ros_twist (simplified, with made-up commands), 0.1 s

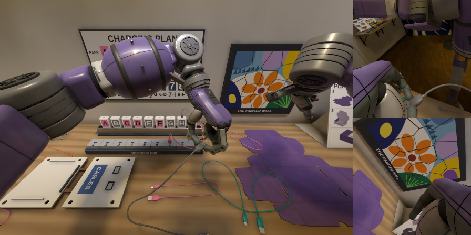R 530 -387 252, -8 -60 -79, 96 -26 11, 13, tips 15 27 125, 15 66 125, 6 43 75, -10 40 66. L 408 -59 221, -20 16 -97, 66 75 -1, 4, tips 18 -34 106, 19 -60 108, 6 -45 63, -10 -43 56. Base. Head 0 33. Camera 199 0 443, 84 0 -54, 0 -100 0

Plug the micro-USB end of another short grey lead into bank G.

right_twist: {linear: {x: 0.000, y: 0.000, z: 0.000}, angular: {x: 0.00, y: 0.00, z: 0.00}}
right_gripper: {position: 0.013}
right_thumb: {thumb_x: 0.000, thumb_y: 0.000, thumb_z: 0.000}
right_index: {index_x: 0.000, index_y: 0.000, index_z: 0.000}
right_middle: {middle_x: 0.000, middle_y: 0.000, middle_z: 0.000}
right_ring: {ring_x: 0.000, ring_y: 0.000, ring_z: 0.000}
left_twist: {linear: {x: 0.059, y: -0.023, z: 0.187}, angular: {x: 0.15, y: 0.25, z: 0.99}}
left_gripper: {position: 0.000}
left_thumb: {thumb_x: 0.000, thumb_y: 0.000, thumb_z: 0.000}
left_index: {index_x: 0.000, index_y: 0.000, index_z: 0.000}
left_middle: {middle_x: 0.000, middle_y: 0.000, middle_z: 0.000}
left_ring: {ring_x: 0.000, ring_y: 0.000, ring_z: 0.000}
cmd_vel: {linear: {x: 0.000, y: 0.000}, angular: {z: 0.00}}
head: {pan: 0.00, tilt: 0.00}
